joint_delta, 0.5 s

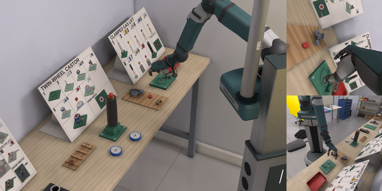R joints -33 62 98 -26 -32, 583 329 84, 36 -15 -92, 53 84 7, 47, tips 15 4 125, 15 89 126, 6 44 72. Torso joints 782. Base. Camera -1291 923 1374, 78 -21 -59, -27 -96 -1

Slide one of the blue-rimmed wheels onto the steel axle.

R388466587458491501t500499500i500500500m500500501 B500500500
